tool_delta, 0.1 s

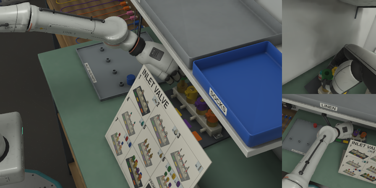R 116 1003 1206, 43 84 34, 77 -14 -62, 15, tips 22 41 176, 22 91 178, 9 64 89, -14 60 79, -31 60 72. Base. Camera 1130, -2 68 74, 100 3 0

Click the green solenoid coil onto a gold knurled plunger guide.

R499500501499500501485t504529490i505471490m500499500r500500500l501500500 B500500500
